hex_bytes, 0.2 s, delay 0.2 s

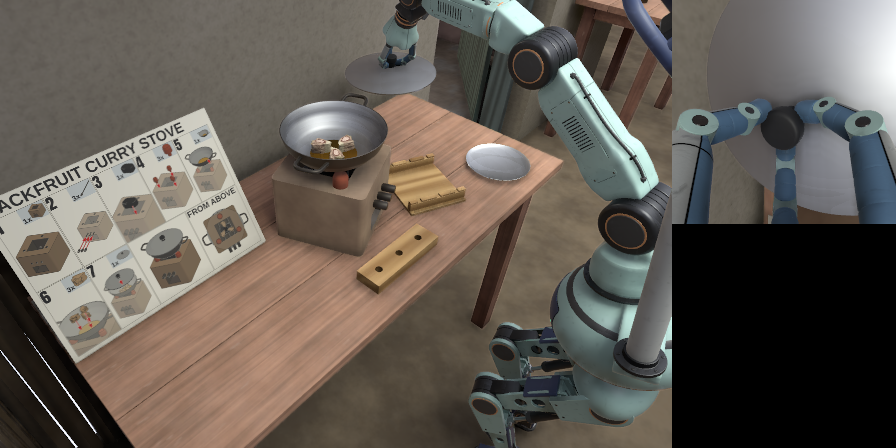R 154 613 1342, -14 89 44, 25 46 -85, 24, tips 0 -20 146, 16 9 145, -18 12 146. Base. Camera 899, 0 68 74, 100 0 0

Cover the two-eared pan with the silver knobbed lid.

6B78786257E979D74EEE9800800800800800800800800800800800800
